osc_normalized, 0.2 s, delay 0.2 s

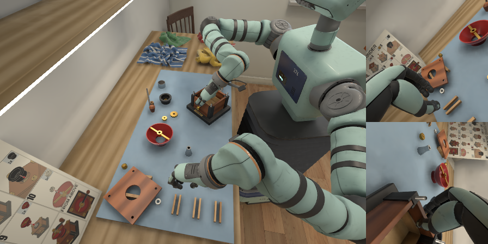R 466 17 87, 16 -41 -90, 81 58 -12, 3, tips 13 32 105, 18 48 105, 4 48 105. L 571 381 153, 0 -1 -100, -97 26 0, 17, tips 13 -25 105, 18 -54 106, 4 -55 105. Camera 598 555 594, -6 -65 -76, -100 9 0

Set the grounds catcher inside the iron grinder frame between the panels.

[0.014, -0.038, 0.132, 0.013, -0.001, -0.007, 0.85, 0.000, -0.023, 0.004, 0.001, 0.016, 0.004, 0.000, 0.013, 0.003, 0.091, -0.048, 0.066, 0.005, 0.003, 0.186, -0.27, 0.000, 0.047, 0.000, 0.000, -0.044, 0.000, -0.001, -0.045, 0.000]
